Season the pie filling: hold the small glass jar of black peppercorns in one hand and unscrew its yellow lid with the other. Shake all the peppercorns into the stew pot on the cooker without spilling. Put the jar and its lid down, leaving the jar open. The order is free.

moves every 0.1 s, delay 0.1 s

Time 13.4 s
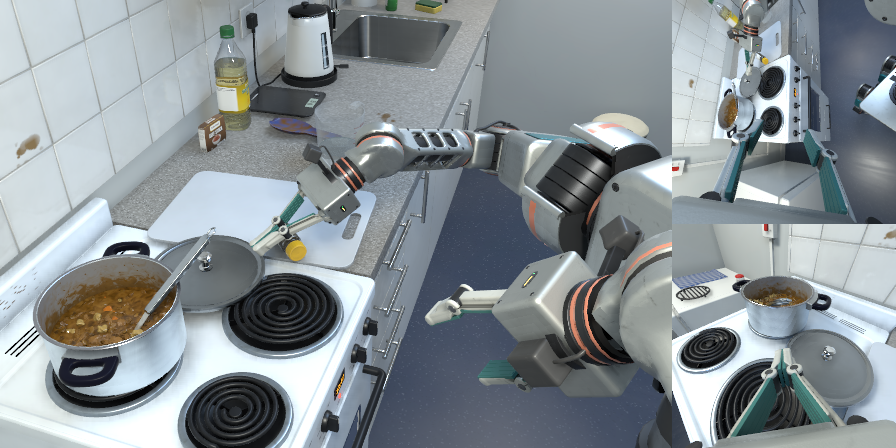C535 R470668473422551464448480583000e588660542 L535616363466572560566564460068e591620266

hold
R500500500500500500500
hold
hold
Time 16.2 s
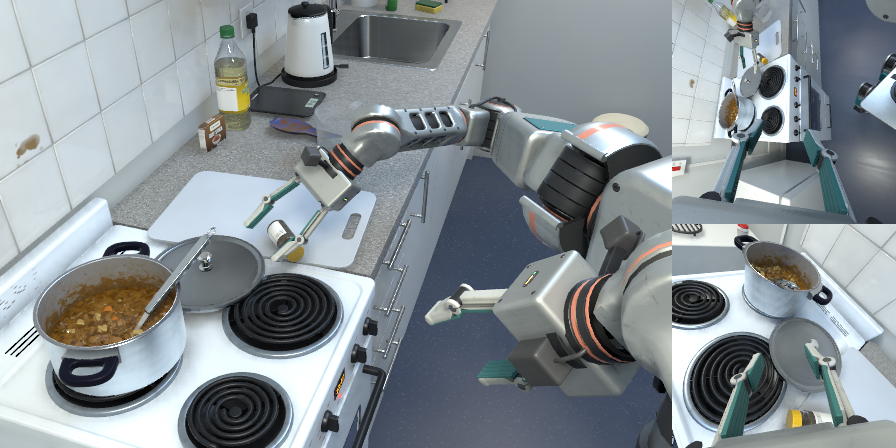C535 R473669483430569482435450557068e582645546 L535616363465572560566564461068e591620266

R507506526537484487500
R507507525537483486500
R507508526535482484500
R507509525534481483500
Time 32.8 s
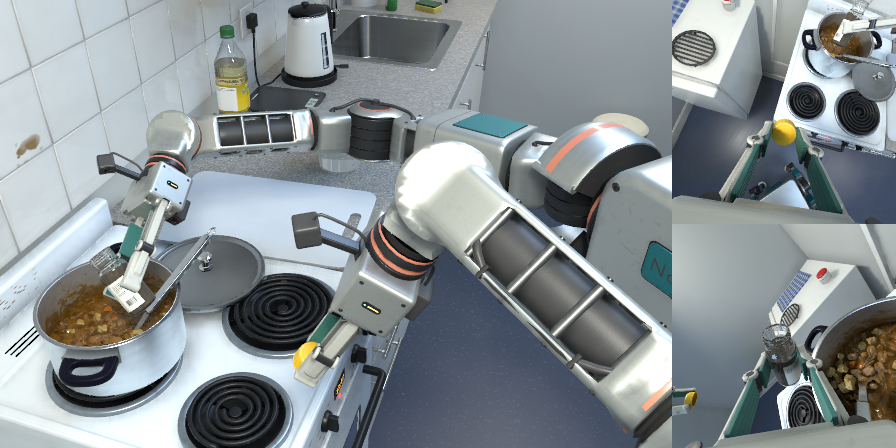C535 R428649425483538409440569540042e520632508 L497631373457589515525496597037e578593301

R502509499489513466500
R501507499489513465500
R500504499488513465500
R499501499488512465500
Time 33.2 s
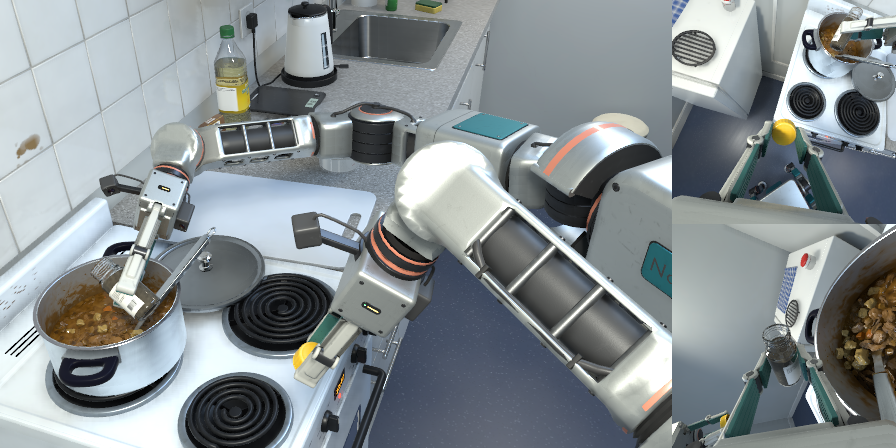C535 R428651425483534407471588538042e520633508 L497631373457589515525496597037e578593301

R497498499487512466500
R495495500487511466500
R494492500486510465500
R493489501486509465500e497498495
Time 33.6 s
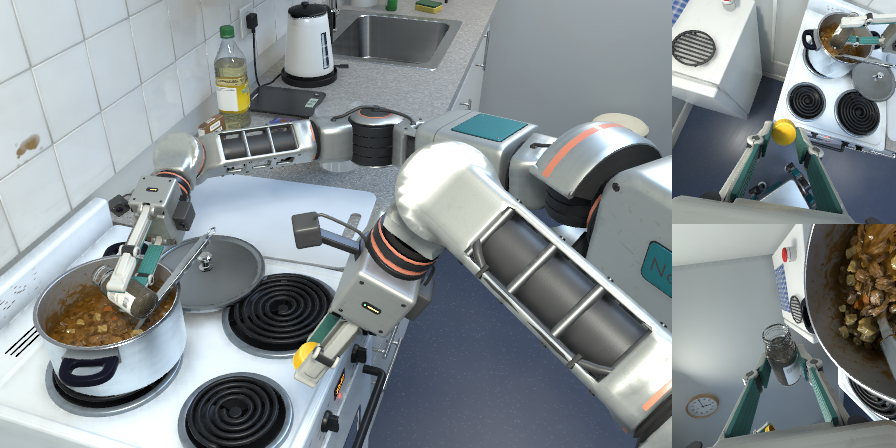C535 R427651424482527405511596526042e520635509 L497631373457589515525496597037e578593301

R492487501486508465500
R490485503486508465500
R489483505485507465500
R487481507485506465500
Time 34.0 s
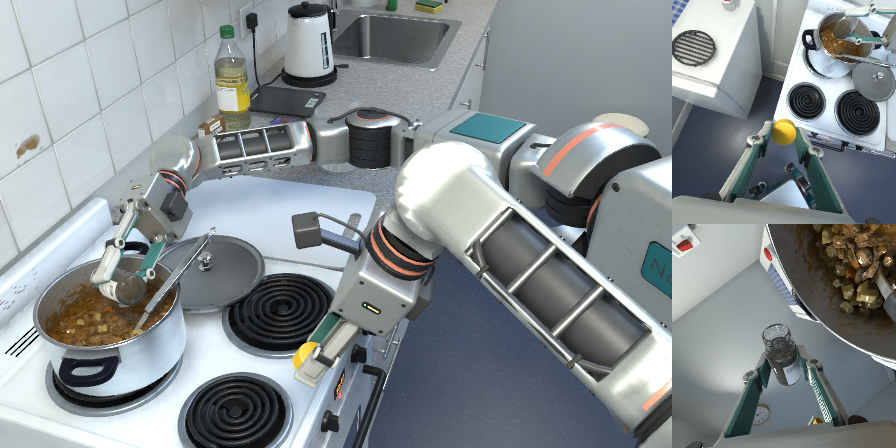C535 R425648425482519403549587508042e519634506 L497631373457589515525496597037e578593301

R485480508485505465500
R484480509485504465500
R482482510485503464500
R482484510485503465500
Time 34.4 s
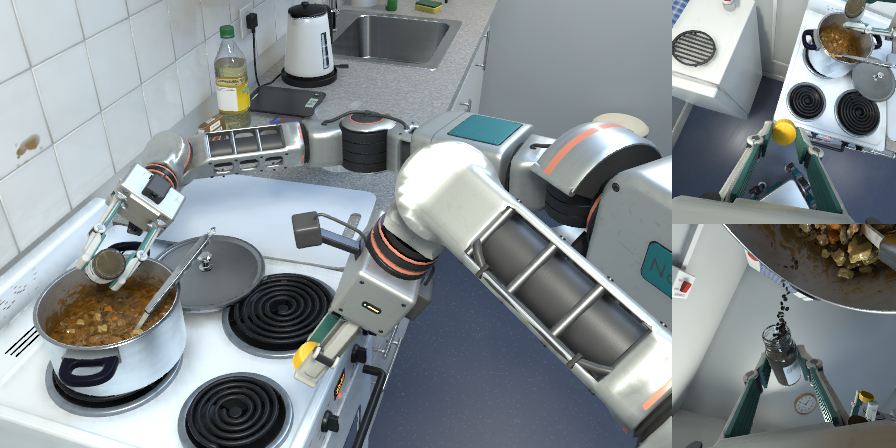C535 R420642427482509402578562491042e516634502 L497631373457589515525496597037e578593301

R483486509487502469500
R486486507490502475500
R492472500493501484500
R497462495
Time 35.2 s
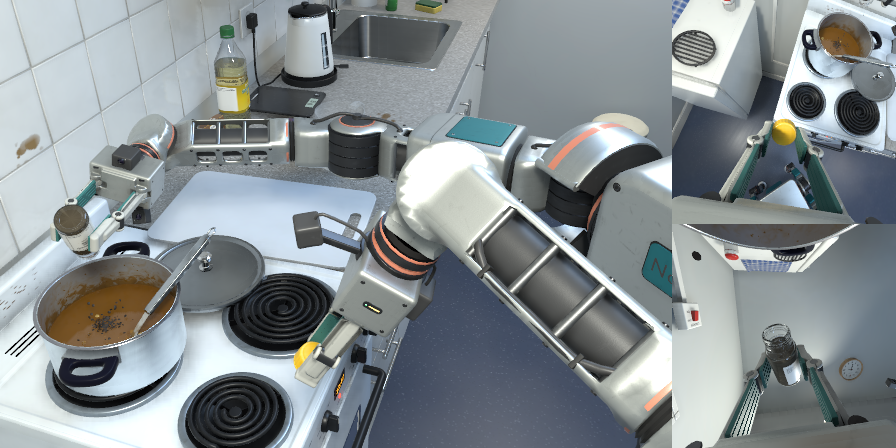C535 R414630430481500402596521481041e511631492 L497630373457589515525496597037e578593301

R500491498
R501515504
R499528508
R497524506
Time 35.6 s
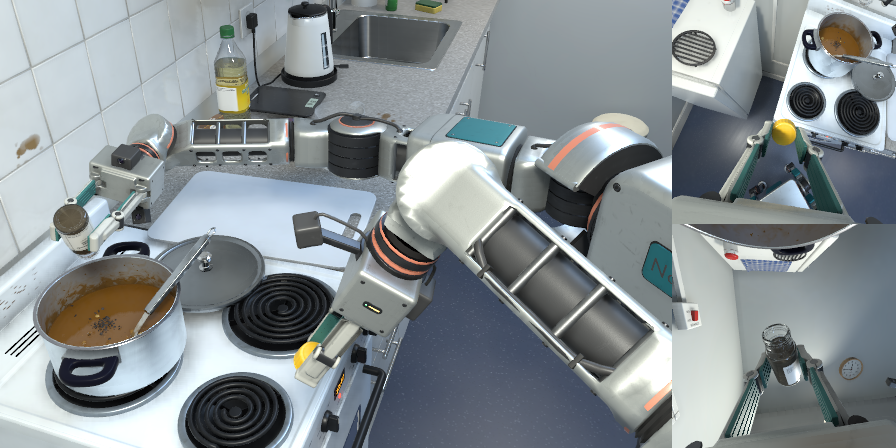C535 R414632430481500402596521481041e511633491 L497630373457589515525496597037e578593301

R499509502
hold
hold
hold
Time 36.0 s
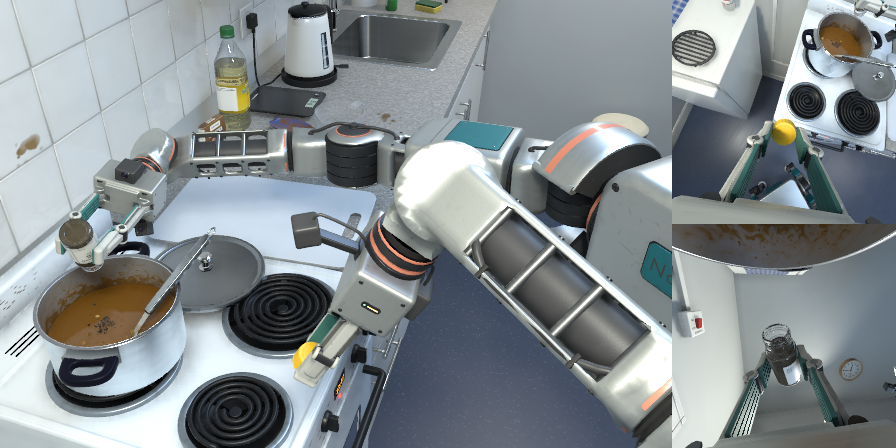C535 R414636431481499402596521481041e511634490 L497630373457589515525496597037e578593301

hold
hold
hold
hold
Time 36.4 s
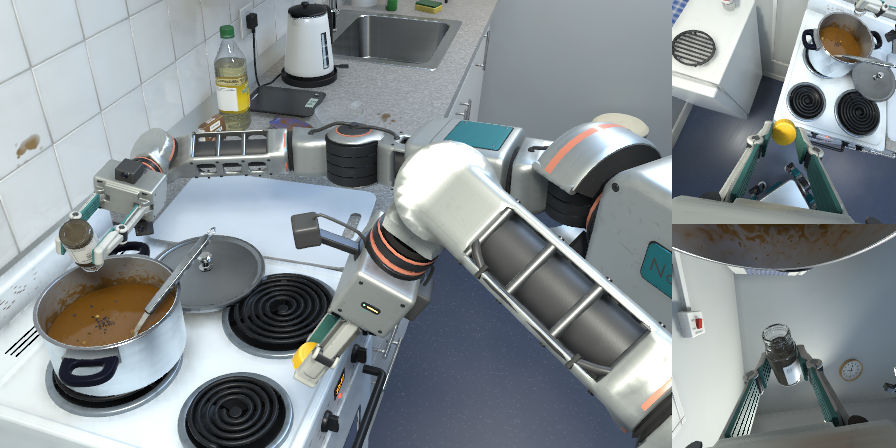C535 R414636431481500402596521481041e511634491 L497631373457589515525496597037e578593301

hold
hold
hold
hold
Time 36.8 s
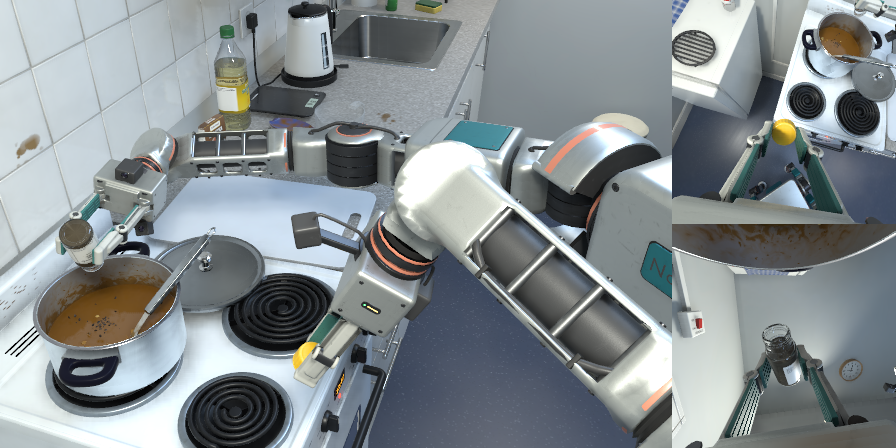C535 R414636431481500402596521481041e511634491 L497631373457589515525496597037e578593301

hold
hold
hold
hold
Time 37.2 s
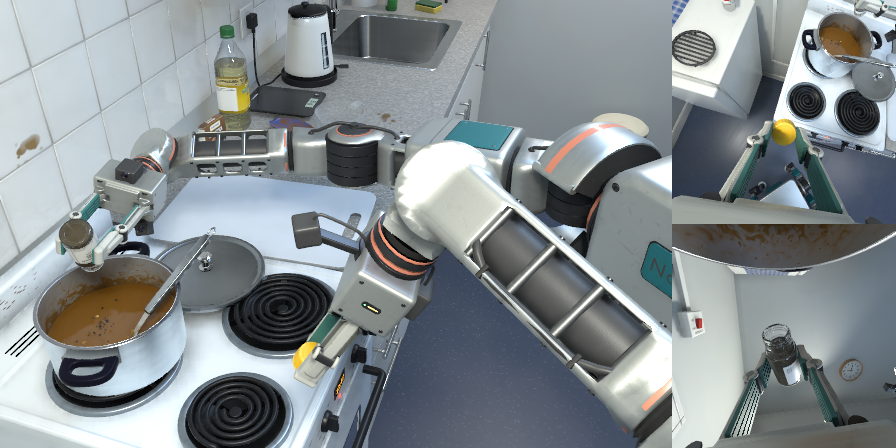C535 R414636431481500402596521481041e511634491 L497631373457589515525496597037e578593301

R503501498503499507500
R507503496506499515500
R513505493511497527500
R518507491515496536500
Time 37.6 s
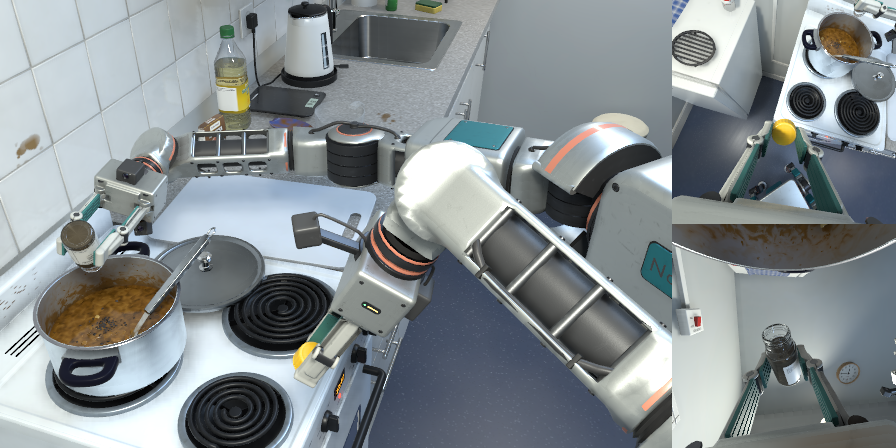C535 R415637430482502402594530483041e512634493 L497631373457589515525496597037e578593301

R521508490517495543500
R521508489518494547500e514494528 L500500500
R520509490519492549500e513493523
R518509492519491549500e511493519
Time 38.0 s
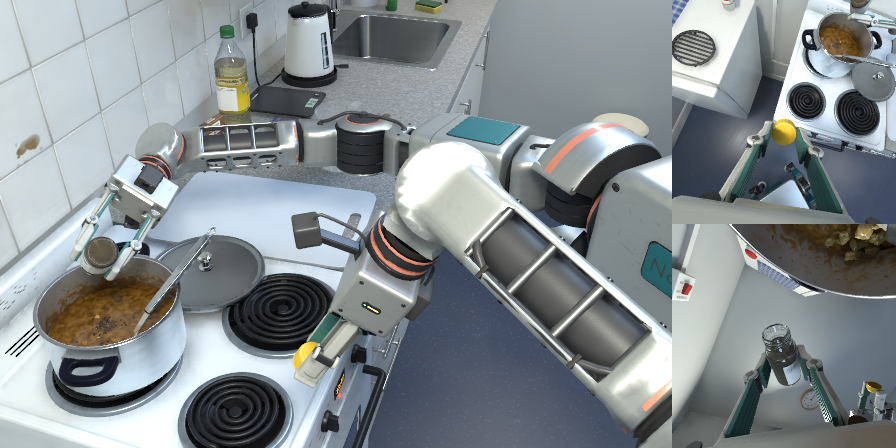C535 R421639427483512402570571497041e516632502 L497631373457589515525496597037e578593301

R516509494519490549500
R513509497519489548500
R510509503520489548500
R507508509522489547500
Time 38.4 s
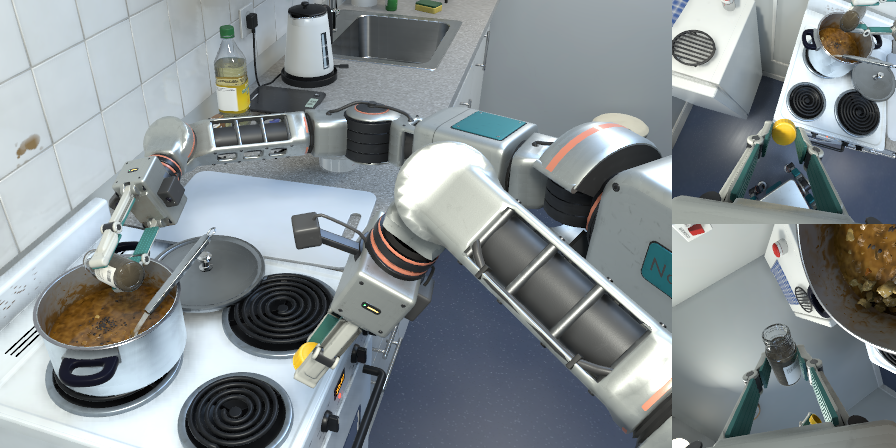C535 R426642425484523404530594518041e518631506 L497631373457589515525496597037e578593301

R504506519526493545500
R500503529529497543500
R496500541532504541500
R494497552533509539500
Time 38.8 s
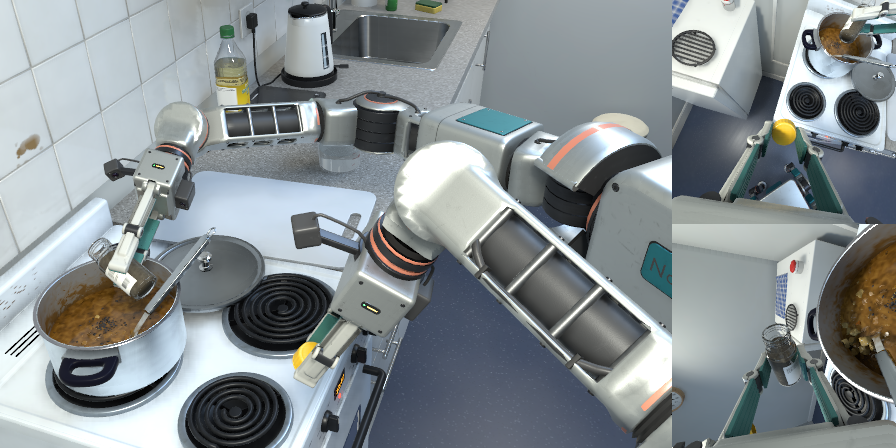C535 R427645431474542413475584548042e525628515 L497631373457589515525496597037e578593301

R495496565534514536500
R498497575533517532500
R504499582529519527500 L500500500499500500500
R510501585525520523500
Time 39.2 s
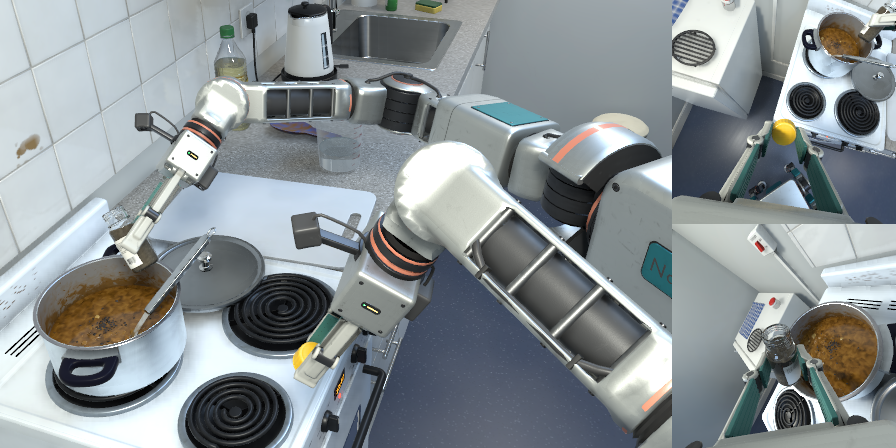C535 R426644448447554434459551575042e536626526 L497631373457589515525496597037e578593301

R517505585520520518500
R521507584517519514500
R525510583513518510500e557509529
R528511582511517507500e557510525
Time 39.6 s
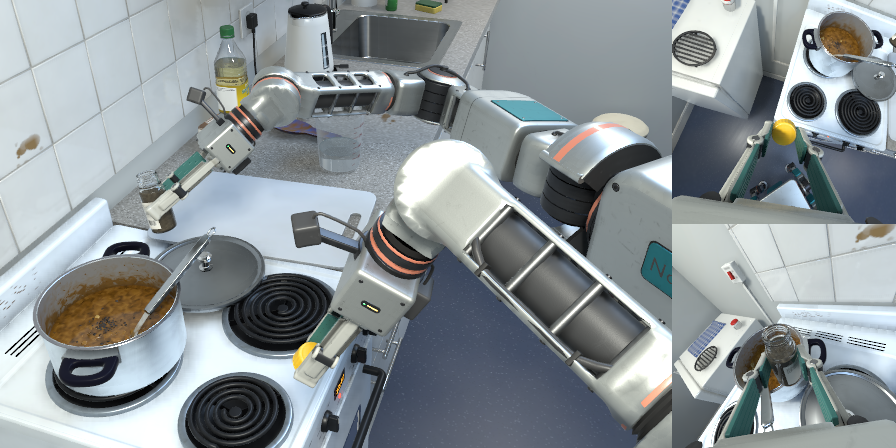C535 R430646475424552462469521593042e554628538 L497631373457589514525497597037e578593302

R530514581509517506500
R531516580508517505500
R532520579507516504500
R532523577506515504500e556509511
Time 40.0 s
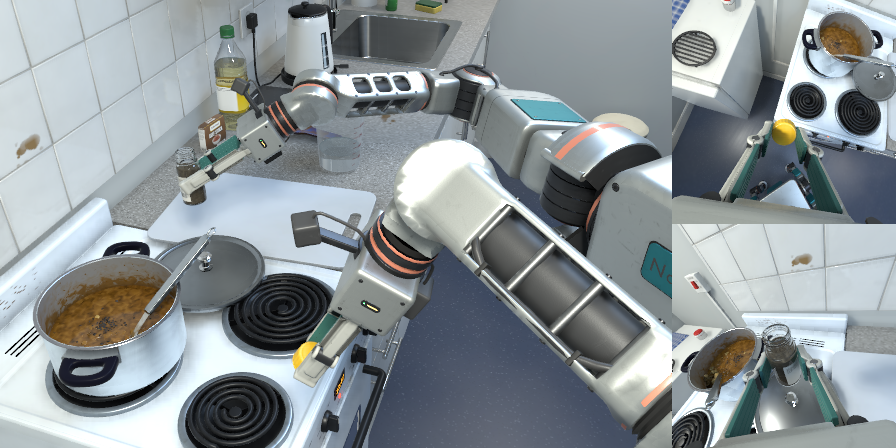C535 R441650504414549486488508599042e577631546 L497631373457589514525497597037e578593302

R533530574506514504500e552511507 L500500500
R533537569505512503500e551514505
R532547558504509502500
R529554546
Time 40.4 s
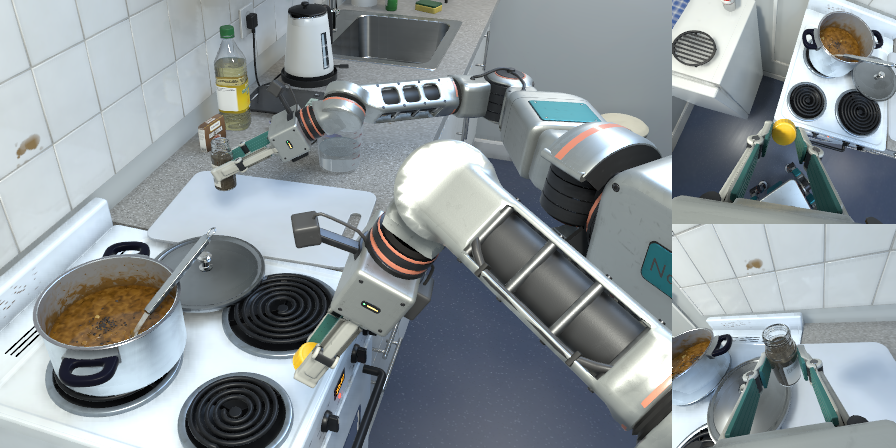C535 R451660528411545502503501600042e593635548 L497631373457589514525497597037e578593302

R524558533
R519555523
R513548514
R509541509
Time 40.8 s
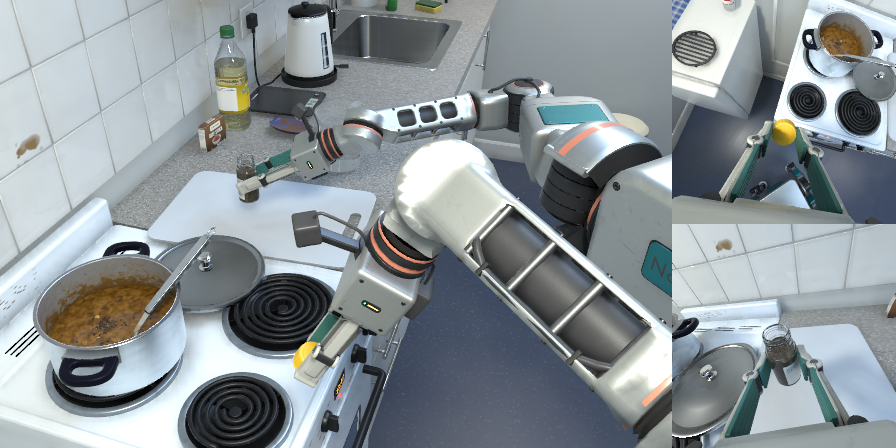C535 R459678539411545505506500600042e601640547 L497631373457589514525497597037e578593302

R505531505
R503522502
R501512501
hold
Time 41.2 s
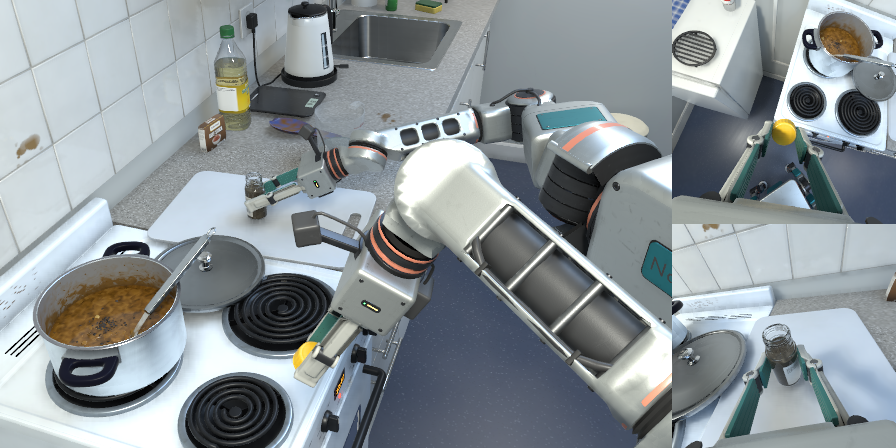C535 R461688540411545505506500600042e602644547 L497631373457589514525497597037e578593302

hold
hold
R500501499500500500534
hold
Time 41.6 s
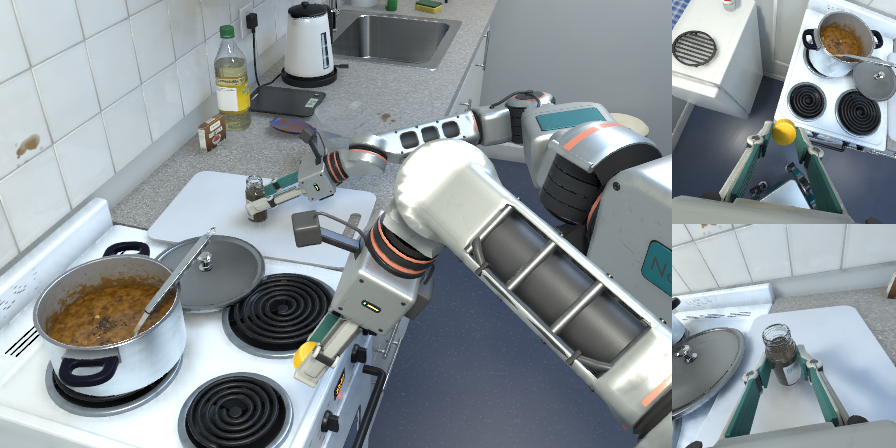C535 R461688540411545505506500600042e602644546 L497631373457589514525497597037e578593302

hold
hold
hold
hold
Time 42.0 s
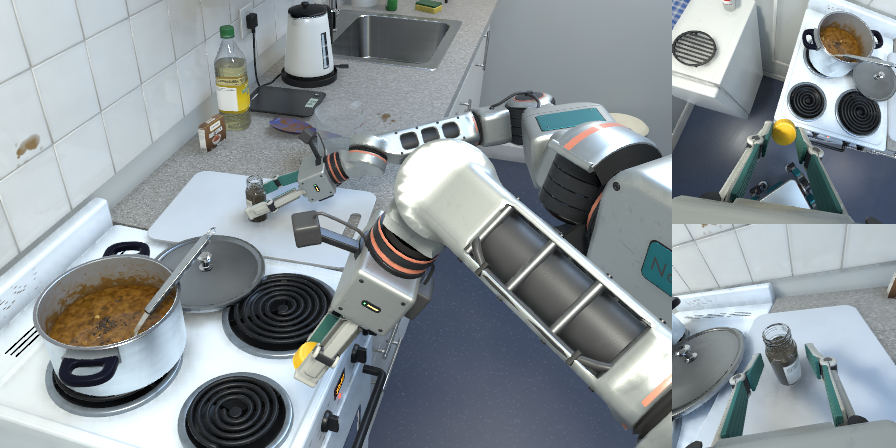C535 R461689540411545505506500600076e602645546 L497631373457589514525497597037e578593302

R501498500
R506491500
R514481500
R527465499500499498500
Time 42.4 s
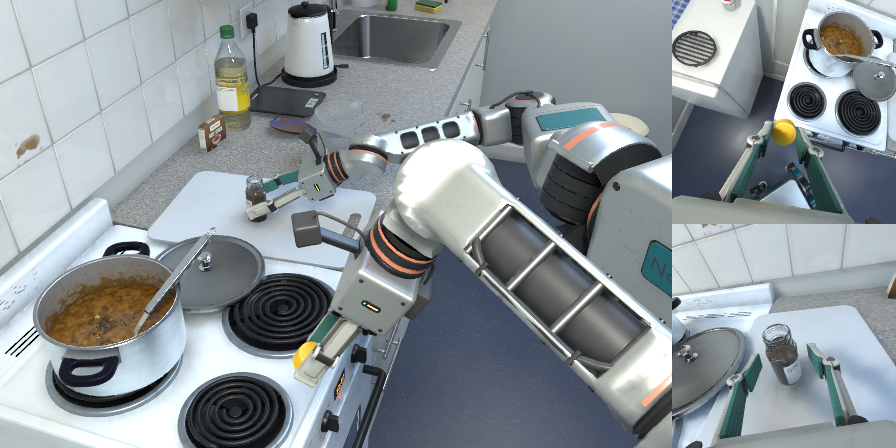C535 R461687540411545505506500600076e603643547 L497631373457589514525497597037e578593302

R537451495500497495500
R535445478500493491500
R527447457501488488500e510430498
R515454436502484487500e494443498
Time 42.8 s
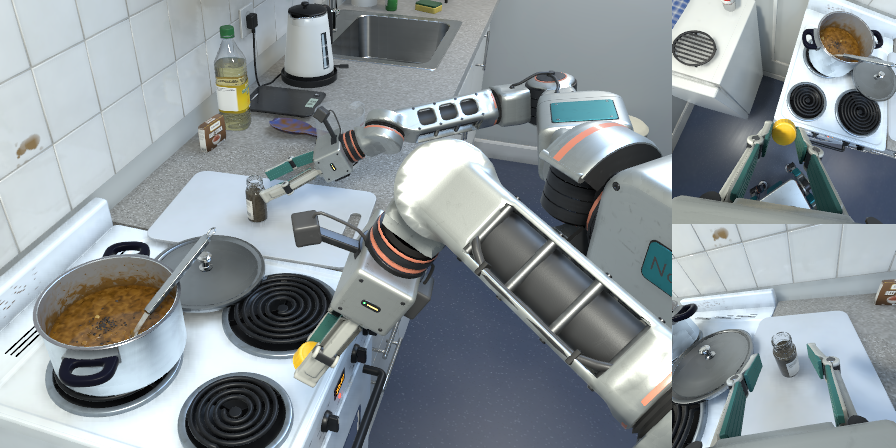C535 R471675539413549504504500600076e611631547 L497630373457589514525497597037e578593302

R506462424502483488500
R501466418502483489500
R499469416502483490500
R500471416502482491500
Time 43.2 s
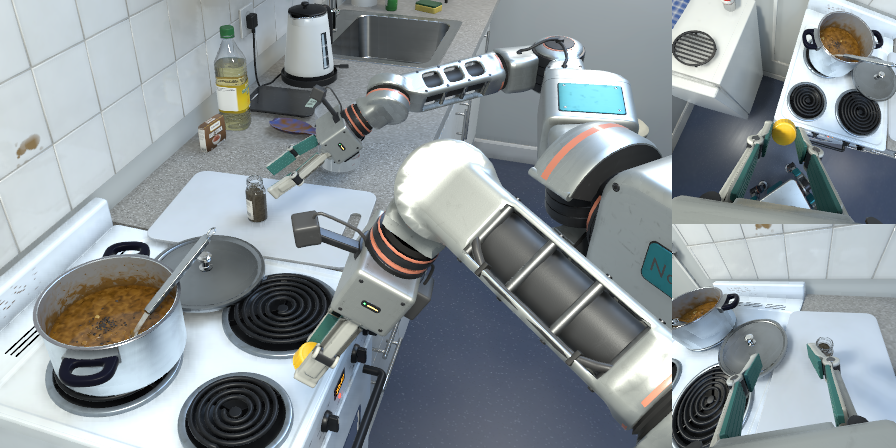C535 R474661518420560491487498599076e607615546 L497631373457589514525497597037e578593302

R501472416502482493500
R505472417503481496500e458498499
R508471417503480498500e458503499
R513471417502478501500e461507498
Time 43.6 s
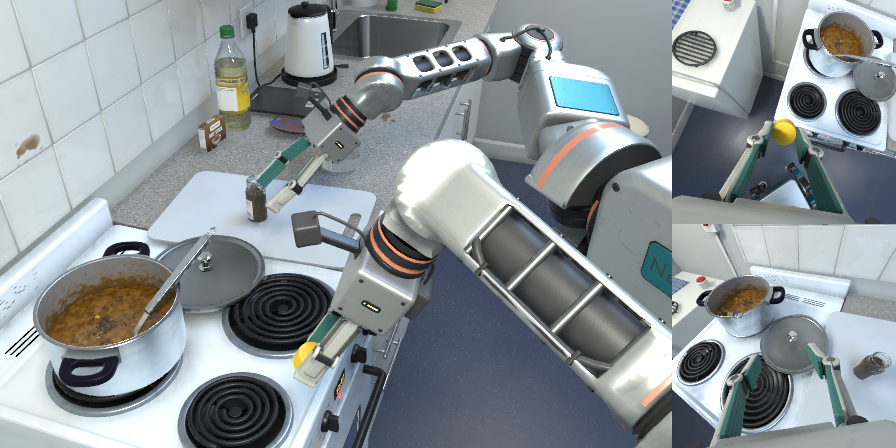C535 R474651488430567477466497594076e591611546 L497631373457589514525497597037e578593302

R516472418502477504500e462509497
R521472419501476507500
R524472420501475509500
R528472421501474512500
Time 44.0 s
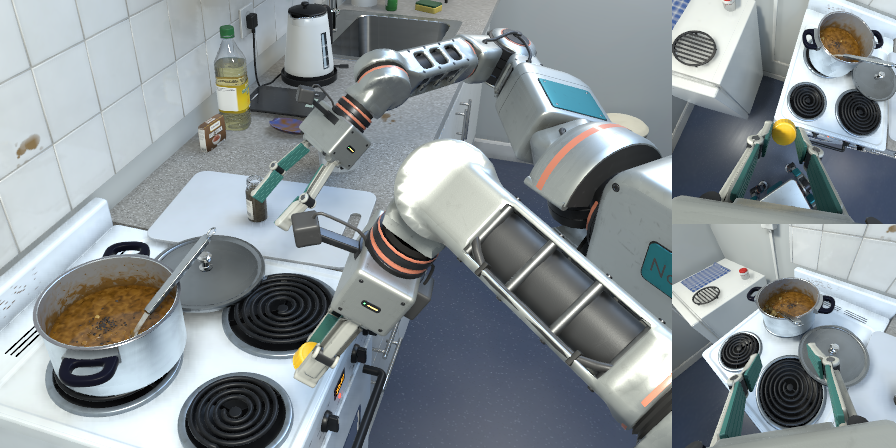C535 R479642462435565462444492583076e579614546 L497630373457589514525497597037e578593302

R530473421500473514500
R533474422500472516500
R535474423499472517500
R536474423499472517500
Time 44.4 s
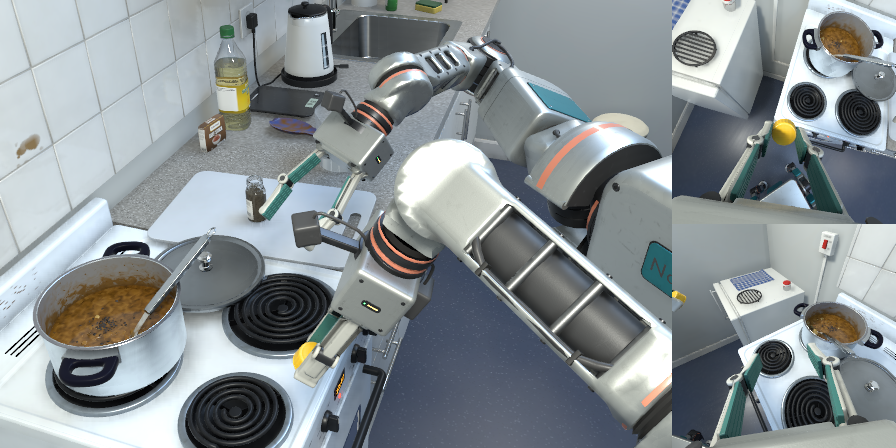C535 R489633437439557444425481563076e568618543 L497631373457589514525497597037e578593302

R536475422499472518500
R535478421499472517500
R531481421499473517500
R522488422499477515500e425529449
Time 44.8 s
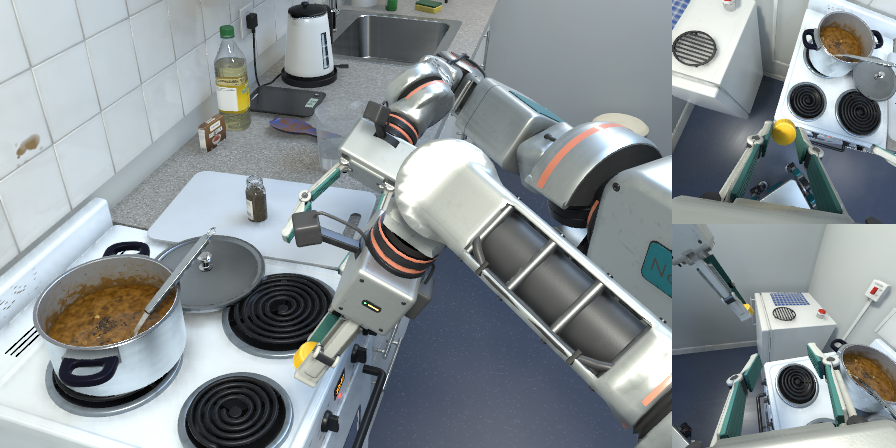C535 R500626412449546427414466538076e549625535 L497631373457589514525497597037e578593302

R511496424499482512500e428527443
R498507432499489507500
R488514442499494504500
R484517454
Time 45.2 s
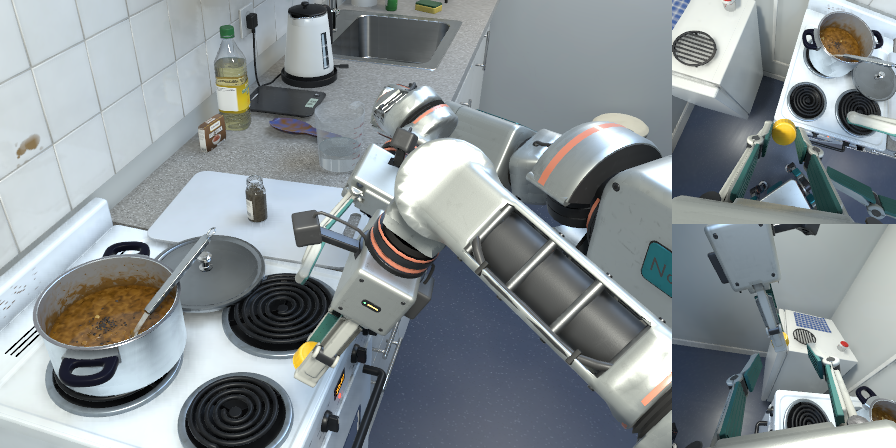C535 R503624391458540418413455522076e531631522 L497631373457589514525497597037e578593302

R484517464
R487513474
R490510482
hold
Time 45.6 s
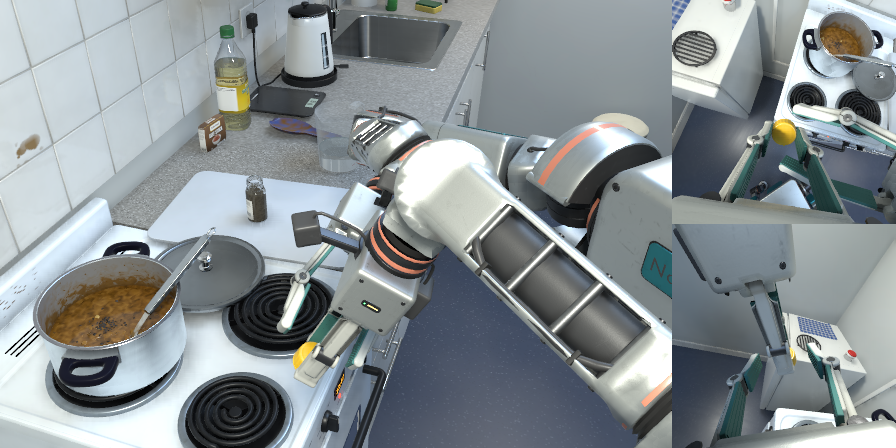C535 R498630377460539417413454521076e520637508 L497631373457589514525497597037e578593302

R497503496
hold
hold
hold
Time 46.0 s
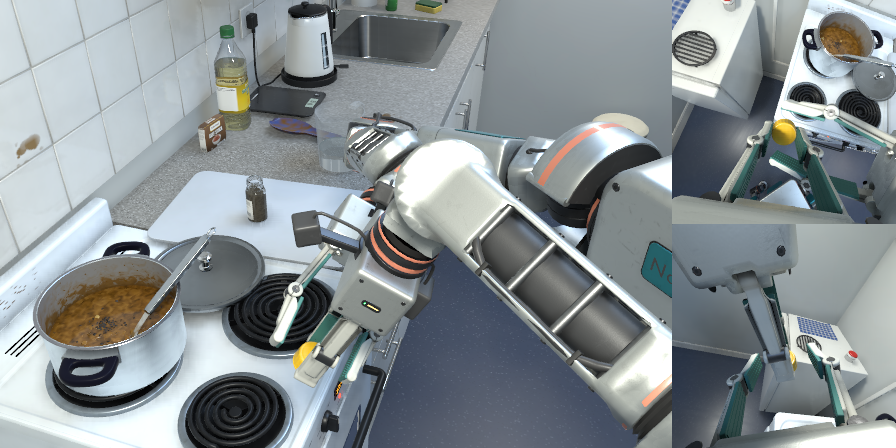C535 R497631375459539417414454521076e519638507 L497631373457589514525497597037e578593302

R500500500500500500460
R500500500500500500460
R500500500500500500460
R500500500500500500460
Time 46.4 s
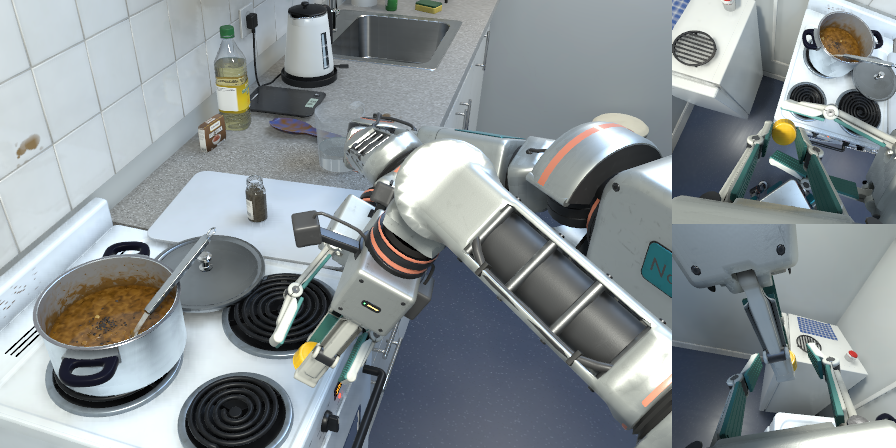C535 R497631375459539417414454521060e519638507 L497631373457589514525497597037e578593302

R500500500500500500460
R499500501500500500490
R499500500500500500490
R499500500500500500490
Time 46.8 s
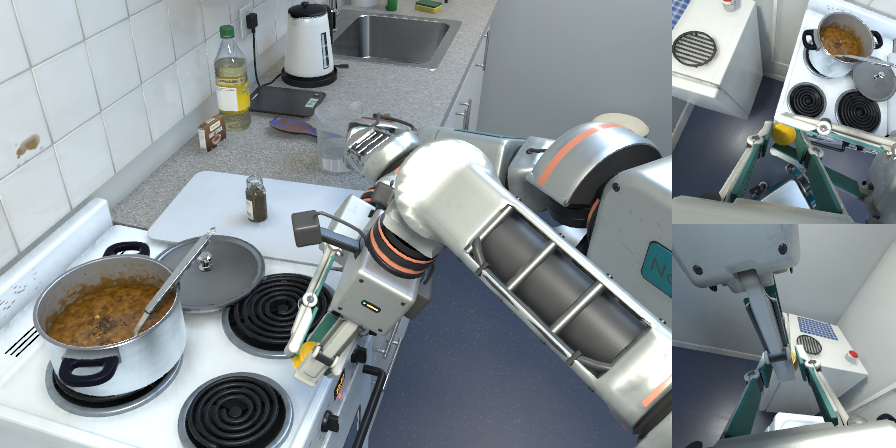C535 R497631375460539417413455521038e519638507 L497630373457589514525497597037e578593302

hold
hold
hold
hold
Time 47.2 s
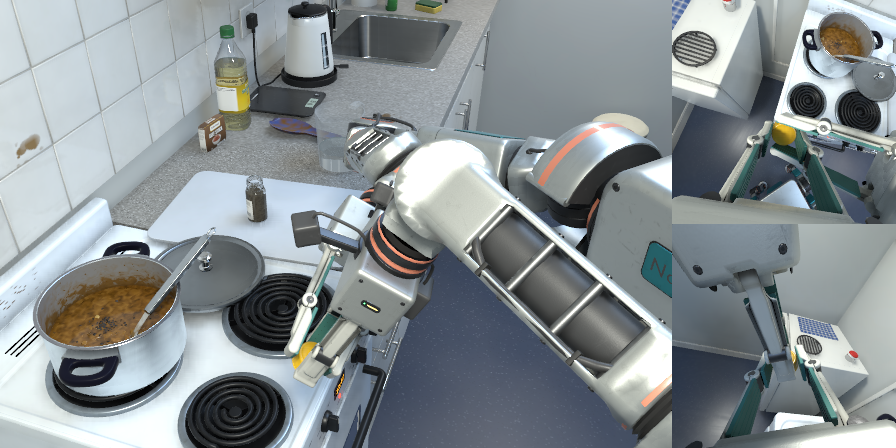C535 R497631375460539417413455521038e519638507 L497630373457589514525497597037e578593302

L501500500500500500520
hold
hold
hold
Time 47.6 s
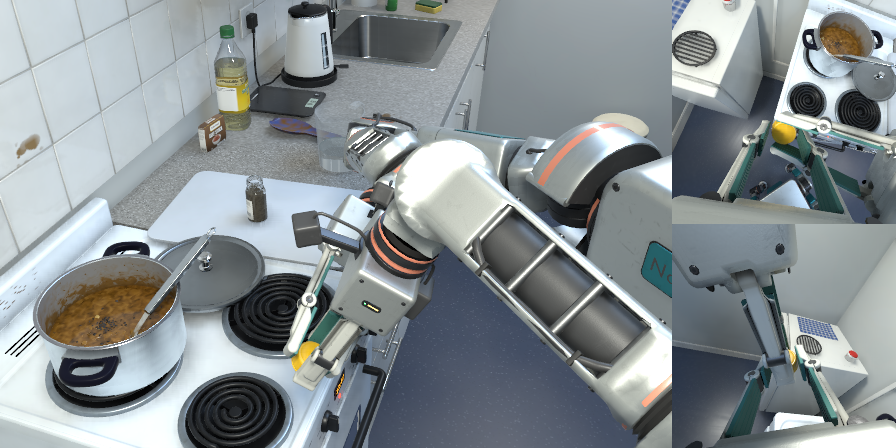C535 R497631375459539417413455521038e519638507 L497631373457589514525497597058e578593302

L501497500
L504492499
L510483496
L519474493
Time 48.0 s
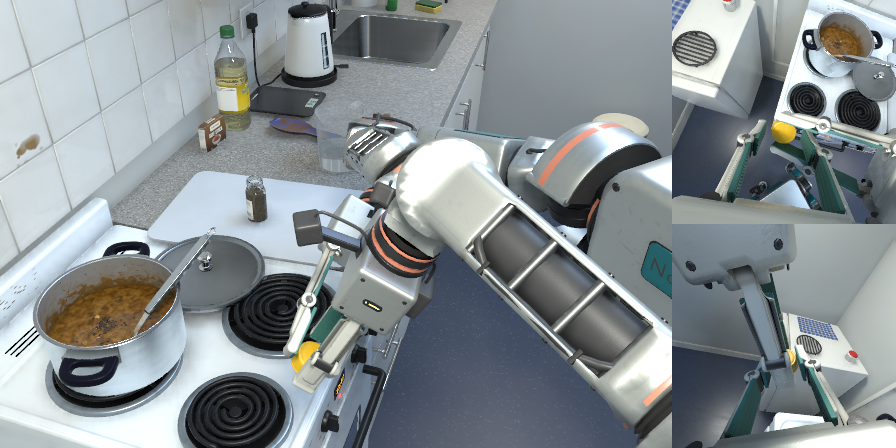C535 R497631375459539417413455521038e519638507 L497630373457589514525497597058e578593302

R501501505 L528469488
R502503513501501499500 L536468485
R502508529501503498500 L543473481
R500514547502505496500 L548478479
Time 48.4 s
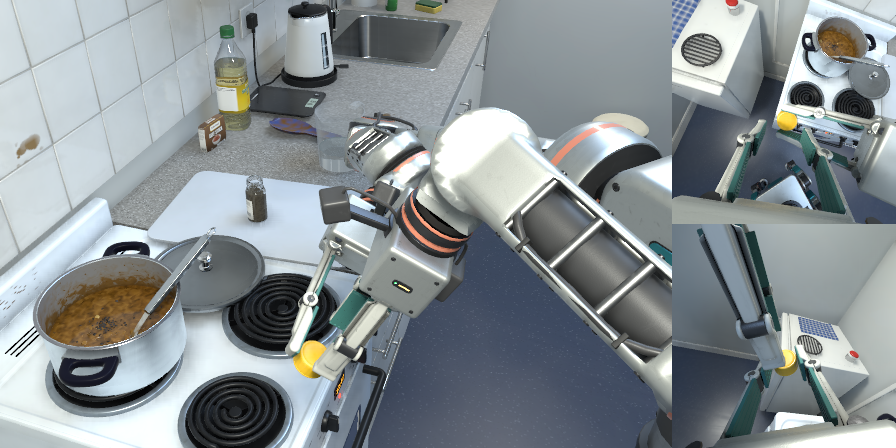C535 R497631377459539418413455521038e522638510 L506620370456589514525497597058e584586294

R500521561503506494500 L548486478
R499527570504507491500 L544493479
R498531573505508490500 L537498482
R497532574505509490500 L527501486
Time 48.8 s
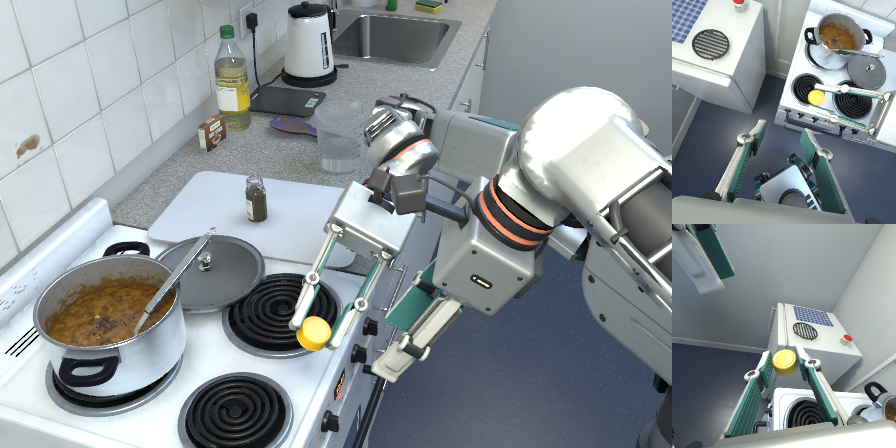C535 R497638396457544422412460526038e540631530 L521615363456589514525497597058e592584283

R497533575506509489500e580456545 L518501491
R496533575505509489500
R496533575504510489500 L504501498
R495533575503510490500
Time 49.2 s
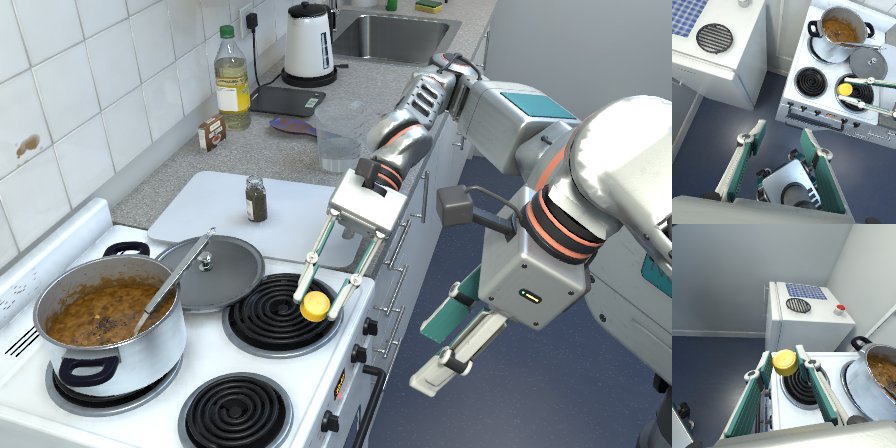C535 R496647416455553428411468532038e560620541 L526616360456589514525497597058e594584280

R496532576502510491500e568475512
R496530576501510492500e563485509
R496529577499510493500e559494506
R496529577498511494500e555504505
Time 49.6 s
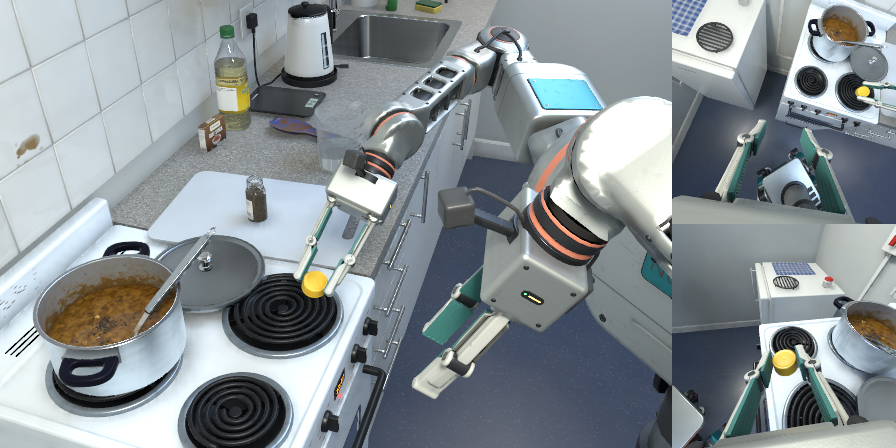C535 R495659443453559434412477542038e587611546 L526616359457589514525496597058e594583280

R496529577496511495500e552514504
R497527577495511496500
R497526577493511497500
R497525577491511499500
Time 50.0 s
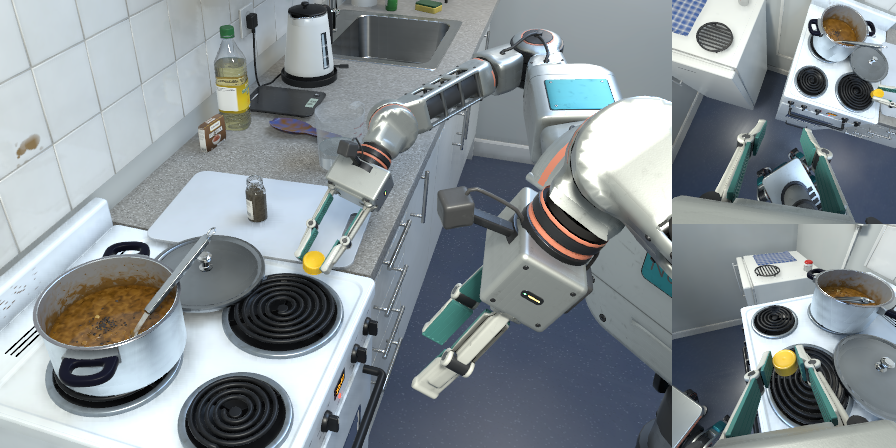C535 R494666465449559437416483552038e600614547 L526616359457589514525496597058e594583280

R497525577490511500500
R497525577489511501500
R497527574488511501500e526545495
R497529570488510501500e519546495
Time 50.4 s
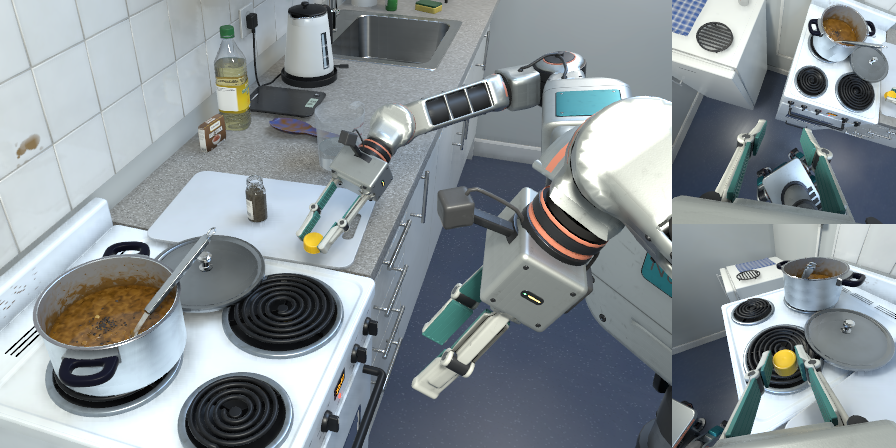C535 R493675493441551438424491564038e615629546 L526616359457589514525497597058e594583280

R497532562490509501500 Le498503500
R498533552492508501500
R499534540494506501500
R499531528496505500500
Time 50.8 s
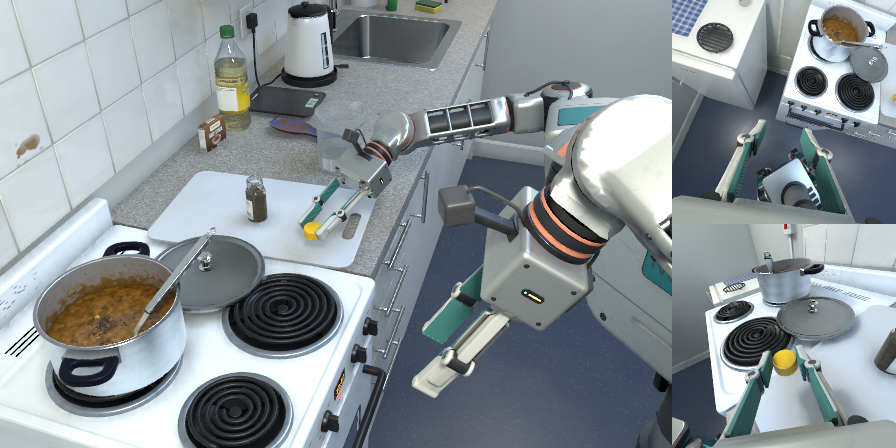C535 R493684511435543438430497571038e618640545 L527616359457589514525497597058e594584280

R499527518497503500500
R500522510
R500515505
hold
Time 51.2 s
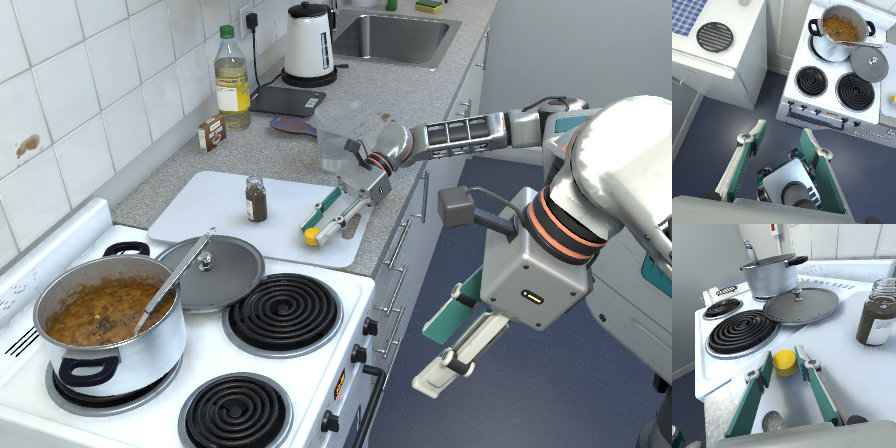C535 R492693518432540439433500574038e618647543 L526616359457589514525497597058e594584280

R500503500
hold
hold
R500501500500500500540
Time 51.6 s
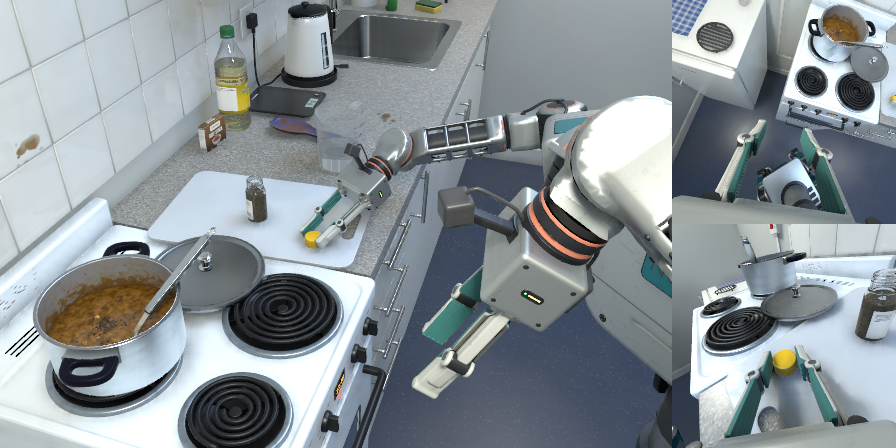C535 R492695519432541439433500574038e617648543 L526616359457589514525497597058e594584280

R500501500500500500540
R500501500500500500540
R499500500500500500535
hold
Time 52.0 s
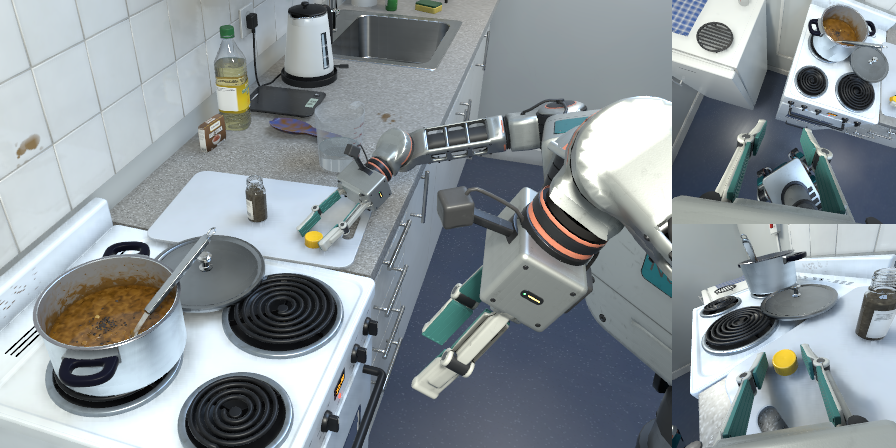C535 R492695519432541439433500574080e617648543 L526616359457589514525497597058e594584280

hold
R501499501
R504495503
R507488507
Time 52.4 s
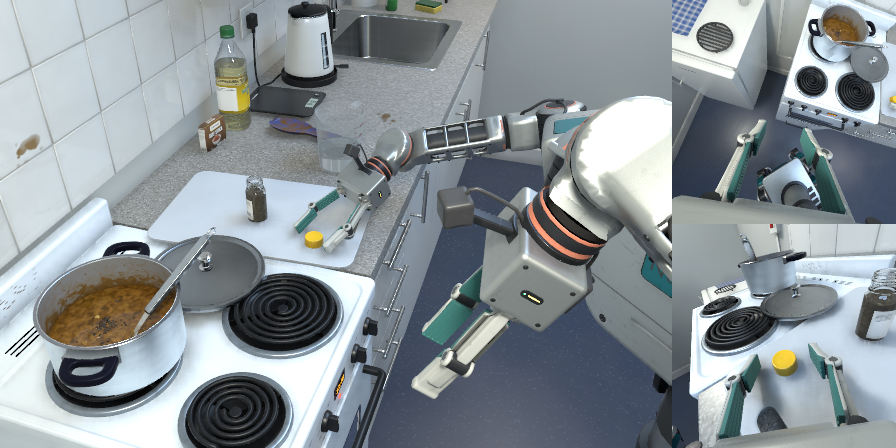C535 R492695519432541439433500574080e617648543 L526616359457589514525497597058e594584280

R513476511501500499500
R517464515502499498500
R519453516503498497500
R518446515504496496500
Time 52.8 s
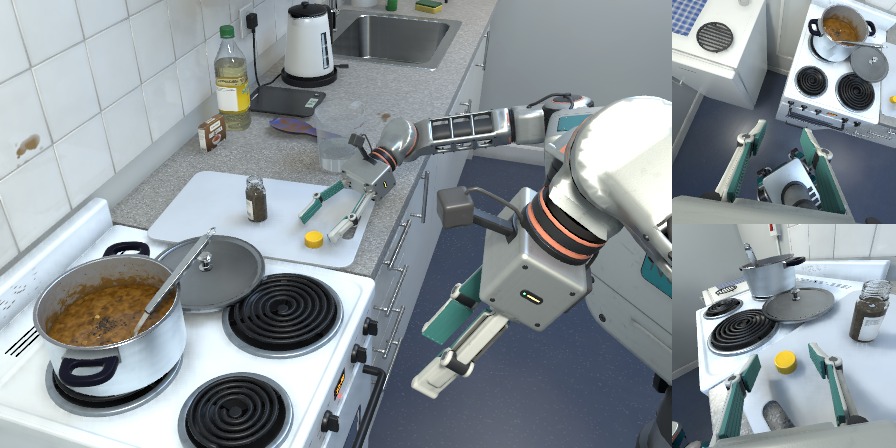C535 R496687522433542439433500574080e622641543 L526616359457589514525497597058e594584280

R514441513505495495500
R510440509505494494500
R507443506505494494500
R504450503505495495500
